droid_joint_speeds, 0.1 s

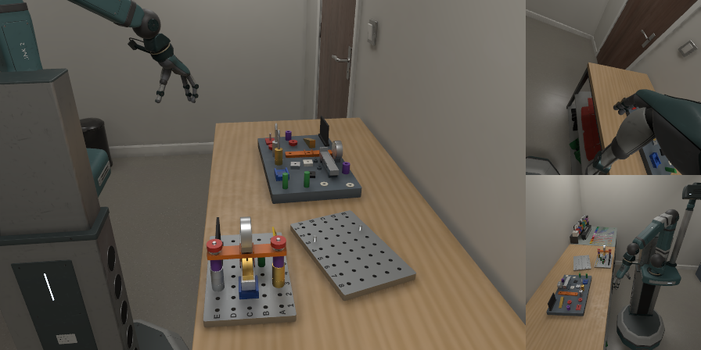R joints 50 -10 130 34 0, 310 -279 222, -12 15 -98, 63 -76 -19, 96, tips 15 -12 123, 21 106 124, 4 106 125. Torso joints 620. Base. Camera -936 -448 596, 88 -7 -46, -8 -100 -2

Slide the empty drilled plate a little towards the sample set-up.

[0.02, -0.04, 0.02, 0.01, -0.02, 0.00, 0.000, 0.000, 0.000, 0.000, 0.000, 0.000, 0.000, 0.000, 0.000, 0.000, -0.327, 0.000, 0.00]
